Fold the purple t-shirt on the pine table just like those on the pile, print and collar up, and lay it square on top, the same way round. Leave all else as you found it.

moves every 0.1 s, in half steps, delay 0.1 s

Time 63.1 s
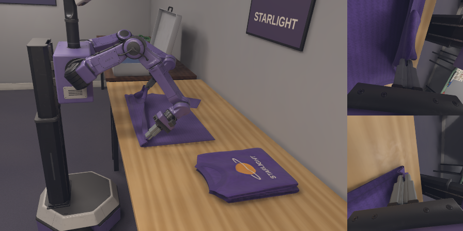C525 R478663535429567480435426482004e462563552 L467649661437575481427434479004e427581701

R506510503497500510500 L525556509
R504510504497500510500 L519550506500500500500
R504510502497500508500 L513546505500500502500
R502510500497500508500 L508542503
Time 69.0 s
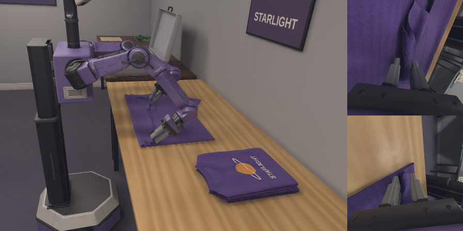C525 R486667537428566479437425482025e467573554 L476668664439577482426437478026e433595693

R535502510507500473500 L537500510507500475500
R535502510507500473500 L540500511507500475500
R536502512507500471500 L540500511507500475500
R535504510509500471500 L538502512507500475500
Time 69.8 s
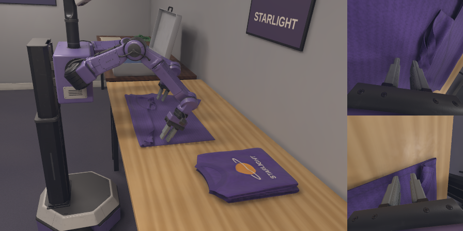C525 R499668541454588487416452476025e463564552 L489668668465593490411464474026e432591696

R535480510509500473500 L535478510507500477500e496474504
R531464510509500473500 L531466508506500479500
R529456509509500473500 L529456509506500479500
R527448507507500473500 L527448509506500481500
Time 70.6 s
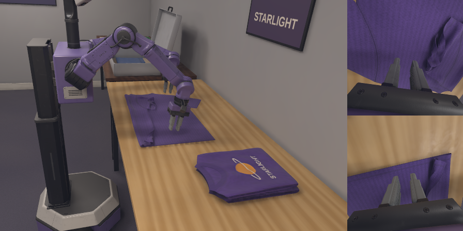C525 R510655544485599495405485473025e452550548 L500655671489599497405489472026e429582699

R508464503507500473500 L508464503506500481500
R504478502506500481500 L504478502505500487500
hold
hold
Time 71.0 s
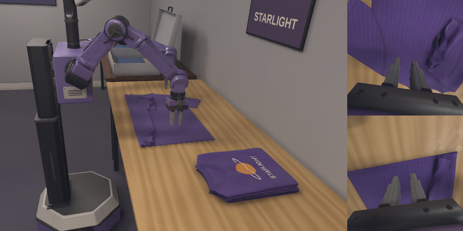C525 R511649545500600500404500472025e445543545 L501649671500600501404500472026e425576702

hold
hold
R456500489 L460502489498502500500
R415504478 L423504479
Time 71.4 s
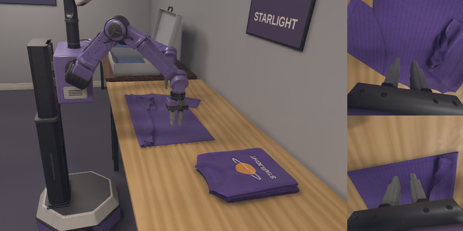C525 R511649545500600500404500472025e445542545 L501649671500600501404500472026e425576702

R386506469e436454489 L396508472498502500500
R384508469e439460491 L394508472
R394512472e445468492 L402514473
R404520475e450476488 L413518476
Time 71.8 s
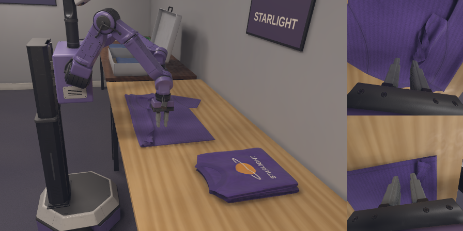C525 R492650539501600500404501472025e435536543 L484650667501600500404501473026e418572711

R417520477 L421520477
R423520479 L427520480
R433520482 L435522481
R442522485 L446524486
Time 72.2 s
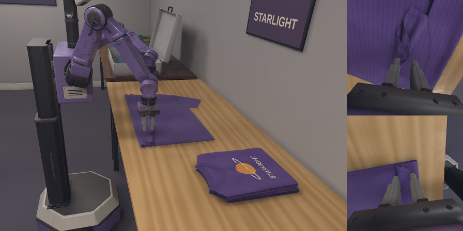C525 R477654535500600500404500472025e427532541 L470654663500600500404500473026e413571716

R454528485 L454528487
R460532489 L460532489
R465536490 L462536488
R469538492 L467538490
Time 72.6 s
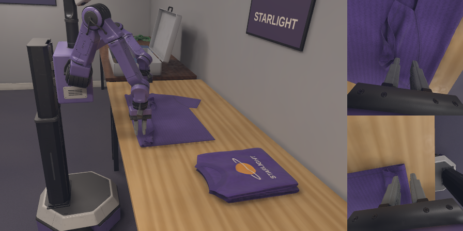C525 R469659533500600500404500472025e426532539 L462659660500600500404500473026e411572719

R477538493 L475540493
R483538496 L483538496
R494534499 L494534499
R500532500 L500530500
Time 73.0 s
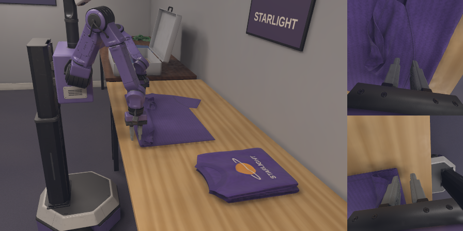C525 R465666532500600500404500472025e430534537 L458666659500600500404500473026e412574719

R506526501 L506524501
R510520503 L510518503
R513512505 L515510504
R517506504 L519504506
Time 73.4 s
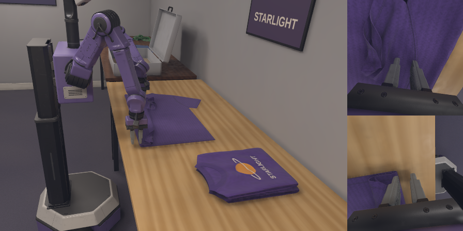C525 R466670532500600500404500472025e435537537 L459670659500600500404500473026e413576719

R521502506 L523502507
R527500507 L527500509
R531500508 L533500510
R535500508 L538500512
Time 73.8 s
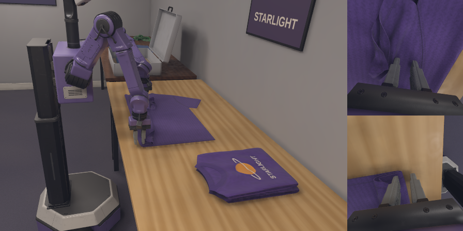C525 R469671533500600500404500472025e437538537 L462670661500600500404500473026e414577718

R537502510 L542502513
R542500511 L544502515
R544500511 L546500515
R546500513 L548500515
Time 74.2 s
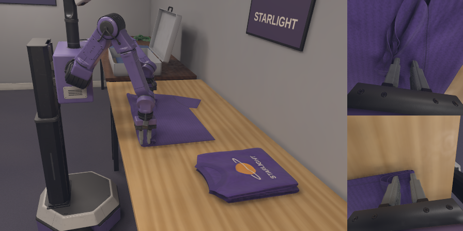C525 R477671535500600500404500472025e440540538 L470671663500600500404500473026e416579716

R546502511 L548500515
R548502513 L548502517
R548500513 L548500517
R546500513 L548500515
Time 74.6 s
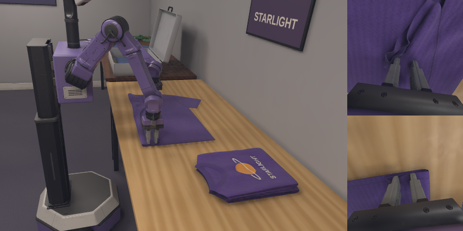C525 R485671537500600500404500472025e444542539 L479671666500600500404499473026e419580714

R544500511 L546500515
R544500511e520514516 L544500513
R542500511e518514518 L542500513500500500497
R540498511e516512514 L538500512500500500490
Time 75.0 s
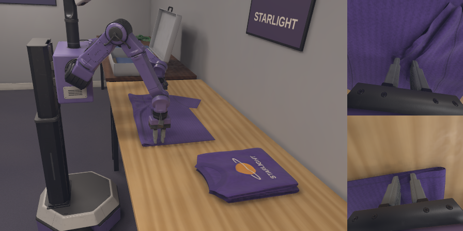C525 R493671539500600500404500472025e447545540 L487671668499600500404499473023e422582711

R536492512e511510507 L533494510
R533482510e505504505 L531482506500500498510
R531468508e497496506 L531468504
R531456508e489488505 L529456507
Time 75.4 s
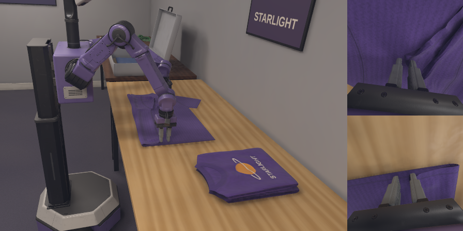C525 R499669541500600500404500472025e449547543 L493669670499600499404499473026e424584708

R531442508e482482504 L529444507
R529434509e478480505 L527436505
R529426509e476478505 L527430503
R527430509e478482505 L524430501
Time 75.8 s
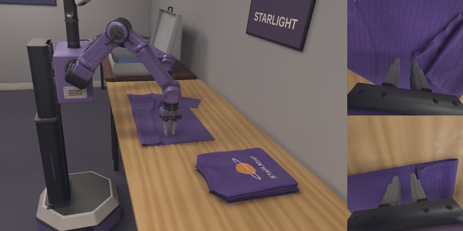C525 R505659542500600500404500472025e447544543 L498659671500600499404500473026e425581705

R519450506e486488504 L516450502
Re494494501 L508476501
hold
R500500500
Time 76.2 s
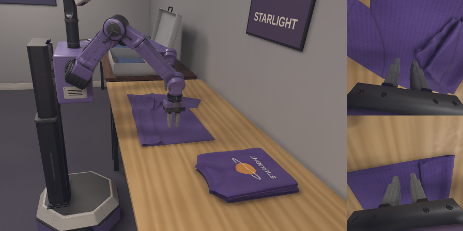C525 R508651543500600500404500472025e444542544 L501651671500600499404500473026e425577703

hold
L496502498500500500518
L481520494
L464540488
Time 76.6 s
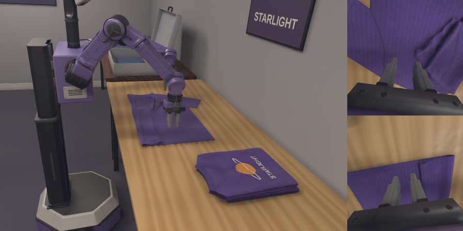C525 R508651543500600500404500472025e444542544 L501652671500600500404500473037e426577703

L454554485
L456552487
L467548490502500500500
L475546493
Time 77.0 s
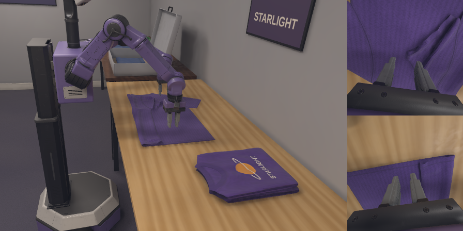C525 R508651543500600500404500472025e444542544 L494660669500600500404500473044e424579707

L485544496
L492540499
L498534500
L498528500
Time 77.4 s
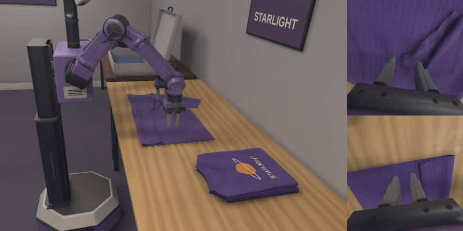C525 R508651543500600500404500472025e444542544 L491668668500600500404500473044e424582708

L500520500
L500514498
L500510500
L500508500
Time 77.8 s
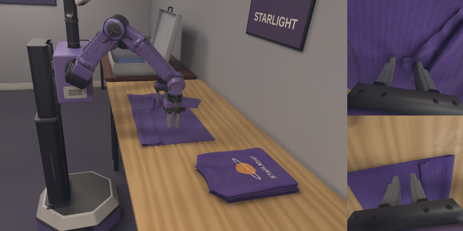C525 R508651543500600500404500472025e444542544 L491672668500600500404500473044e425584708

L500506500
hold
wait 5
L498500500500500500497
hold
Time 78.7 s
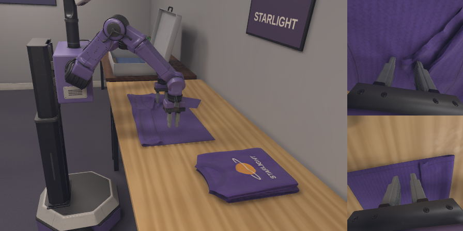C525 R508651543500600500404500472025e444542544 L491673668500600500404500473044e425585707

L496502498
L496502498500500500497
L494502499
L496500498500500500497
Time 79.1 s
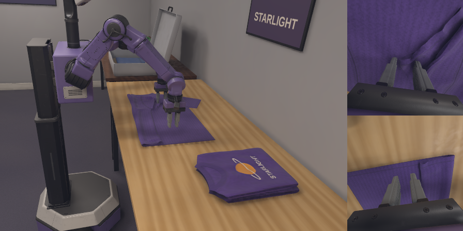C525 R508651543500600500404500472025e444542544 L490673668500600500404500473038e425585708

L496500498
L496500498500500500497
hold
L496500500500500500497
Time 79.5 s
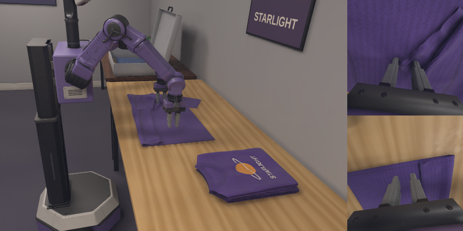C525 R508651543500600500404500472025e444542544 L490673667500600500404500473031e424584708

L494500499
L494500499500500500497
L494502499
L496502498500500500497
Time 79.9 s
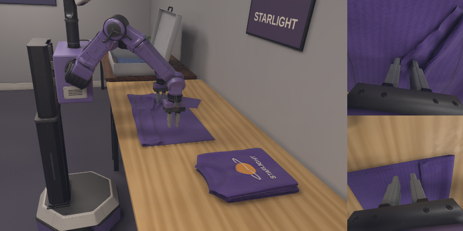C525 R508651543500600500404500472025e444542544 L489673667500600500404500473025e424584708

hold
L496500498500500500497
hold
L496500498500500500497
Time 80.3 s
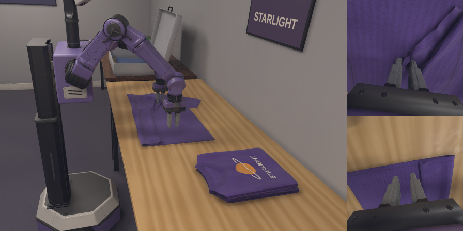C525 R508651543500600500404500472025e444542544 L488673667500600500404500473019e424584709

L496500498
L494500499500500500497
hold
L496502498500500500497
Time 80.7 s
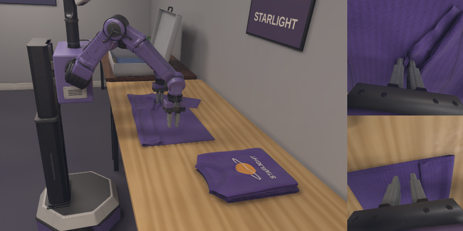C525 R508651543500600500404500472025e444542544 L487673667500600500404500473013e424584709

L496500498
L496500498500500500497
hold
L498502500500500500497
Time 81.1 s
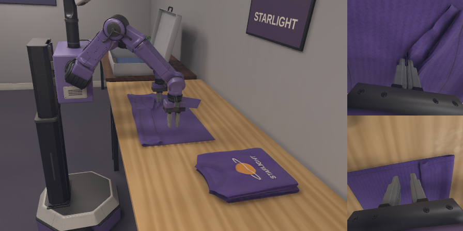C525 R508651543500600500404500472025e444542544 L487673666500600500404500473005e423583709

hold
hold
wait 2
L500500500500500500504
hold
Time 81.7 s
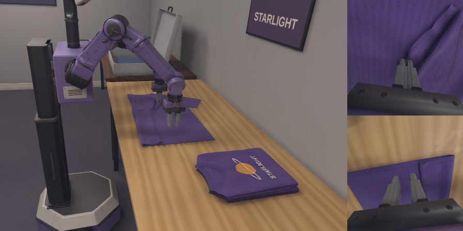C525 R508651543500600500404500472025e444542544 L486673666500600500404500473003e423583709

hold
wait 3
L498490500498498500500
L496478500498498502500
L492464499496498504500
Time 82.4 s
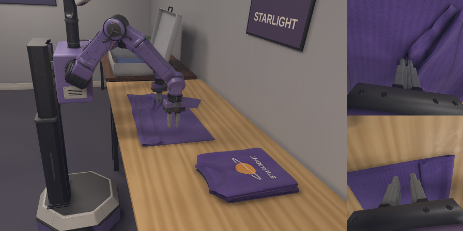C525 R508651543500600500404500472025e444542544 L486672666500600500404500472003e423583710

L488458497
L486454498499500506500
L483452496499502506500
L475446495497500508500
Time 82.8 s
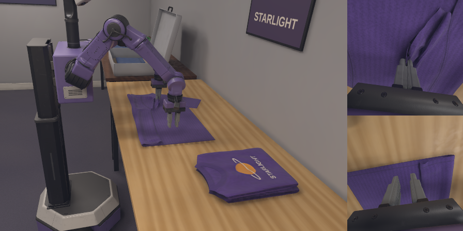C525 R508651543500600500404500472025e444542544 L485666666498600499404497472003e421580711

L469436494497500508500
L459426491497500510500
L450420488497500510500
L442416485497500510500
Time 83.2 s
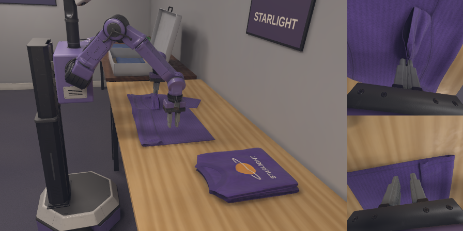C525 R508651543500600500404500472025e444542544 L480655665493600497404492472003e418574712

L438418483497500510500
L435424481497500512500
L436434483497500512500
L438444483497500512500
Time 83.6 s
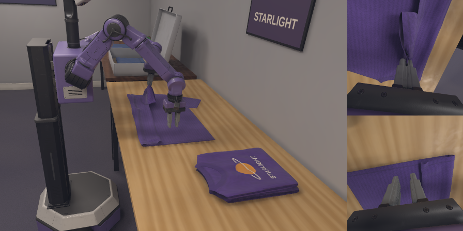C525 R508651543500600500404500472025e444542544 L469641662487599496405487472003e412567715

L438452485497500510500
L438458483497500510500e471476507
L438464483497500510500
L438468483497500510500
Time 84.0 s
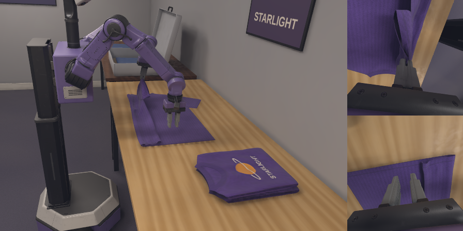C525 R508651543500600500404500472025e444542544 L458631659481598494406480473003e406563717

L438472483497500508500
L438476483499500506500
L438482483
L438486483
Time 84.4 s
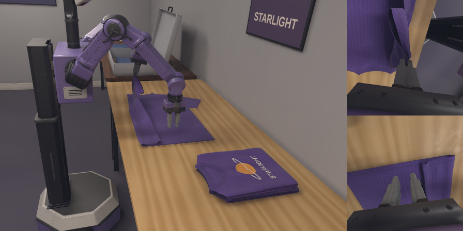C525 R508651543500600500404500472025e444542544 L447626656477597493407476473003e401560719

L440490485
L440492485
L442494485
L442496483
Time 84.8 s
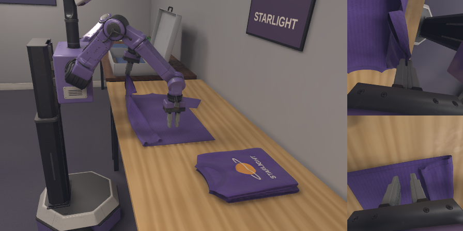C525 R508651543500600500404500472025e444542544 L438624654476597493407475473003e397559722

L444498484
L460498489
hold
hold
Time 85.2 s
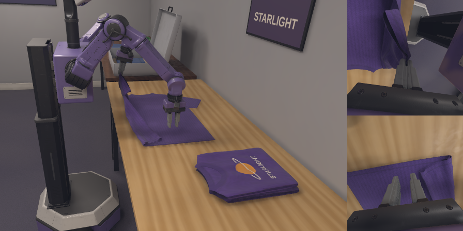C525 R508651543500600500404500472025e444542544 L427624651476597493407475473003e393559724

hold
hold
hold
hold
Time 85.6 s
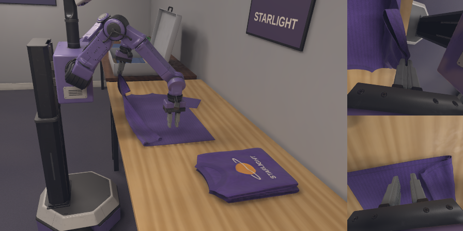C525 R508651543500600500404500472025e444542544 L426624651476597493407475473003e393559724

hold
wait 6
L475508493498500504500
L450516484497502508500
L435522479497502510500
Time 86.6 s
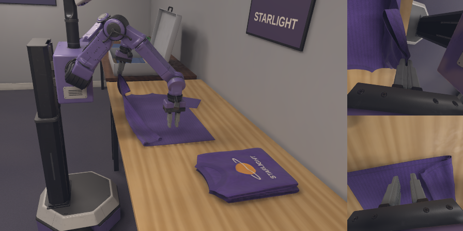C525 R508651543500600500404500472025e444542544 L426624651475597493407474473003e393559724

L441520481497502510500
L454518485497500508500
L465516490497500508500
L477512493
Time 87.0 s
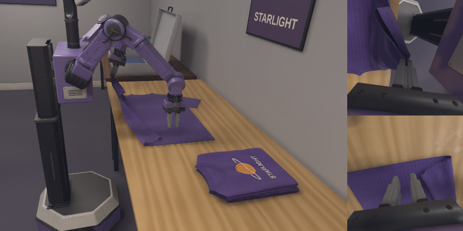C525 R508651543500600500404500472025e444542544 L415628647470595491409469474003e393561725

L487508495499500506500
L500502498
L512498503498500504500
L531496506498500504500
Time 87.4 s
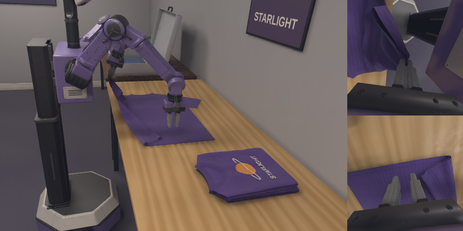C525 R508651543500600500404500472025e444542544 L412629646467594490410465474003e394562725

L544494511
L556494516
L562494517500500502500
L564496517
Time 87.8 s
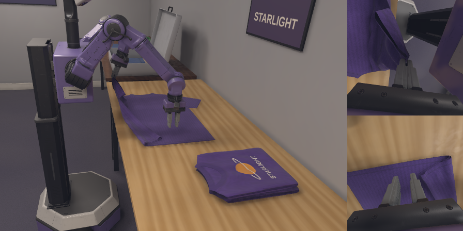C525 R508651543500600500404500472025e444542544 L419628648465593490411463475003e396562724

L562498517500500502500
L560502517498500504500
L558508515498500504500
L556516516499500506500
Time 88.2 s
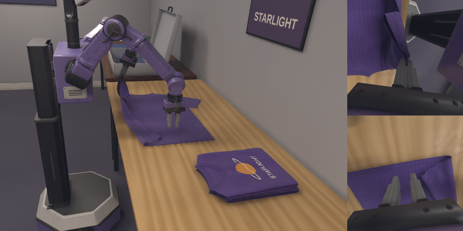C525 R508651543500600500404500472025e444542544 L430628651463592489411462475003e400562722

L554524516499500506500
L554530516497500508500
L554534516497500508500
L554536514497500508500
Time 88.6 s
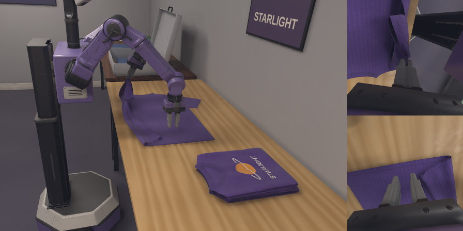C525 R508651543500600500404500472025e444542544 L439631653460591489413458475003e406564719

L552538514497500508500
L548538513497500508500
L546540515497500508500
L546542513499500508500
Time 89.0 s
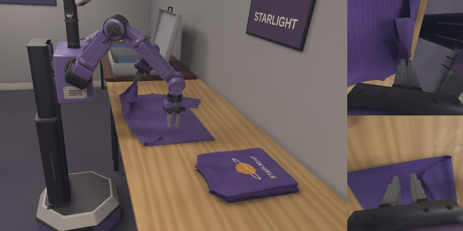C525 R508651543500600500404500472025e444542544 L449638656454588487416452476003e412568715

L544546513499500508500
L544548511499500508500
L542548511497500508500
L540548511497500508500
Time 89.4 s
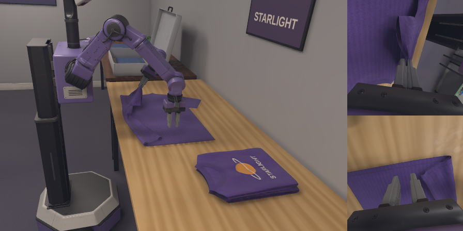C525 R508651543500600500404500472025e444542544 L456645658450585486418448477003e419574711

L538548512497500506500
L535546510497500506500
L533544510499500506500
L531540510499500506500
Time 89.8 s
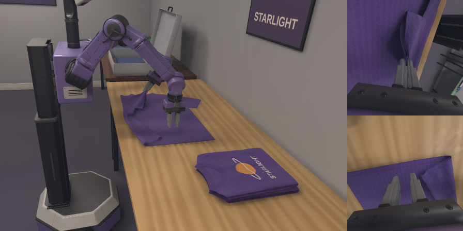C525 R508651543500600500404500472025e444542544 L464653660445582484421443478003e425580705

L531536508499500506500
L529534509499500506500
L527534507499500506500
L525532507498500504500
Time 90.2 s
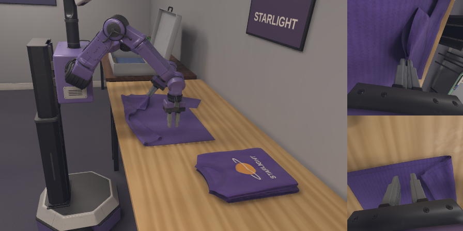C525 R508651543500600500404500472025e444542544 L470661662441579483424439478003e430587699

L523530507498500504500
L521528508498500504500
L519524506498500504500
L515516504
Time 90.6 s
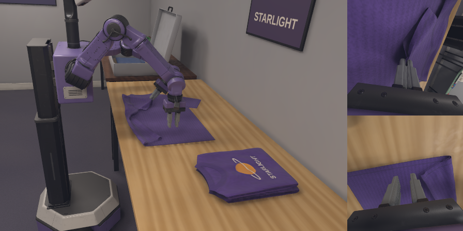C525 R508651543500600500404500472025e444542544 L474667663439577482426436479003e433593693

hold
hold
L498500500
hold
